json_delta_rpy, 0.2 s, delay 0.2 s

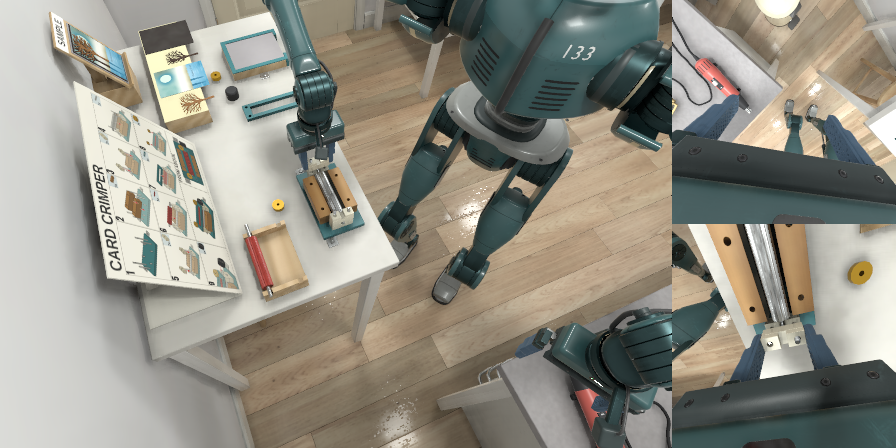R 344 -285 71, 1 0 -100, 87 -50 0, 50. L 498 299 202, 0 0 -100, 0 -100 0, 110. Base. Camera 761 78 832, -37 -27 -89, -61 79 1

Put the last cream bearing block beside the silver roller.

{"right": {"position": {"x": 0.2, "y": -0.7, "z": -4.7}, "grip": 0.36}}
